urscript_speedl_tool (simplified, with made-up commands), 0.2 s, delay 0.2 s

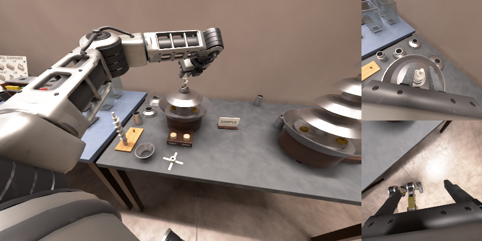R 444 213 49, 0 100 0, 85 0 -52, 110. L 20 173 569, -35 64 68, 89 -1 46, 30. Base. Head 31 38. Camera 466, 0 61 79, 100 0 0

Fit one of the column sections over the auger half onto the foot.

right: speedl(in_tool([0.000, 0.000, 0.000, 0.00, 0.00, 0.00]), a=5)
right: rq_move(0)
left: speedl(in_tool([0.088, 0.001, -0.074, 0.00, 0.00, 0.00]), a=5)
left: rq_move(185)
set_base([0.000, 0.000, 0.00])
set_head([0.00, 0.00])
